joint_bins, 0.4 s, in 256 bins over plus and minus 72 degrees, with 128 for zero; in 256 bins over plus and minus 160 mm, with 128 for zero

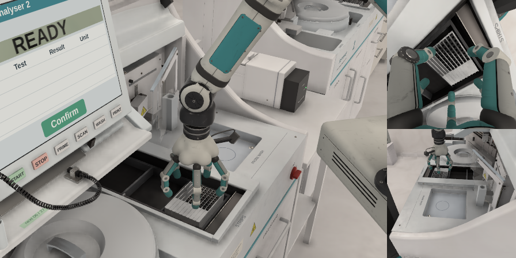R joints -60 41 109 0 29 -73, 306 434 85, 0 0 -100, -68 73 0, 108, tips 0 -62 147, 59 -19 147, 36 50 147, -36 50 147, -59 -19 147. Torso joints 878. Camera -553 695 792, 82 -24 -52, -26 -96 4

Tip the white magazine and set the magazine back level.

128 129 128 128 128 162 199 128 117 128 138 125 128 134 136 128 121 137 128 117 125 128 128
